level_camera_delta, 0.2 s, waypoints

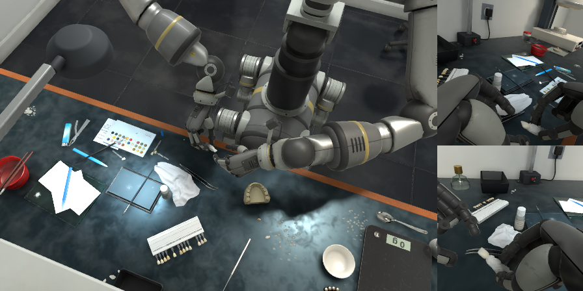R -9 763 409, 36 82 -44, -77 0 -64, 8, tips 13 30 104, 20 50 105, 5 51 105, -9 35 47, -18 35 43. L 30 732 371, -50 62 61, 77 -1 64, 18, tips 13 -18 105, 13 -61 106, 5 -37 63, -8 -34 56, -18 -33 51. Camera 836, 2 88 47, 100 -3 0

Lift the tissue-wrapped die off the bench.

R499501500500500500492t501516494i499491497m500492496r500500500l500500500 L499500500500500500499t500500500i500500500m500500500r500500500l500499500
